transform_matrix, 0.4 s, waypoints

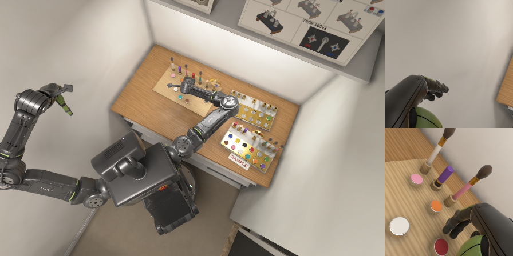R 469 -454 50, 1 -1 -100, 82 -57 1, 41, tips 15 19 124, 24 75 126, 7 75 125, -10 40 66, -22 39 60. L 401 129 535, 0 0 -100, -100 0 0, 96, tips 15 12 123, 21 -106 124, 4 -106 125, -13 -107 122, -28 -104 102. Base. Camera -180 -152 1304, 28 -15 -95, -48 -88 0
right matrix: 0.574 0.819 0.006 0.469 0.819 -0.574 -0.007 -0.454 -0.002 0.008 -1.000 0.050; gripper: 0.041; thumb: 0.015 0.019 0.124; index: 0.024 0.075 0.126; middle: 0.007 0.075 0.125; ring: -0.010 0.040 0.066; little: -0.022 0.039 0.060
left matrix: -0.003 -1.000 -0.001 0.401 -1.000 0.004 -0.004 0.129 0.004 0.001 -1.000 0.535; gripper: 0.096; thumb: 0.015 0.012 0.123; index: 0.021 -0.106 0.124; middle: 0.004 -0.106 0.125; ring: -0.013 -0.107 0.122; little: -0.028 -0.104 0.102
base: 0.000 0.000 0.000

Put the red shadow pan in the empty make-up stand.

right matrix: 0.574 0.819 0.005 0.473 0.819 -0.574 -0.007 -0.458 -0.003 0.008 -1.000 0.032; thumb: 0.015 0.018 0.124; ring: -0.010 0.040 0.065; little: -0.021 0.039 0.060
left matrix: -0.004 -1.000 0.000 0.401 -1.000 0.004 -0.004 0.128 0.004 0.000 -1.000 0.535
